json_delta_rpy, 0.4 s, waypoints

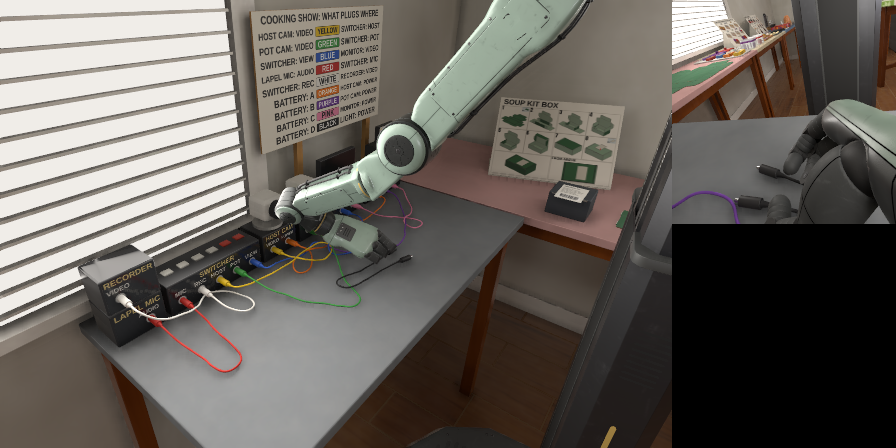R 422 -143 45, -19 -71 -68, -98 22 4, 14, tips 22 32 129, 23 77 131, 8 53 90, -14 49 79. Base. Camera 24 727 635, 46 -75 -48, -85 -53 1

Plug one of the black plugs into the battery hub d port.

{"arm": {"position": {"x": 0.4, "y": -1.0, "z": -0.1}, "rotation": {"roll": 0.5, "pitch": 0.2, "yaw": 0.0}, "grip": 0.09, "thumb": {"thumb_x": 0.1, "thumb_y": 3.1, "thumb_z": -0.6}, "index": {"index_x": 0.0, "index_y": -1.9, "index_z": -0.5}, "middle": {"middle_x": 1.0, "middle_y": 0.0, "middle_z": 0.0}, "ring": {"ring_x": 0.0, "ring_y": 0.3, "ring_z": -0.8}}}
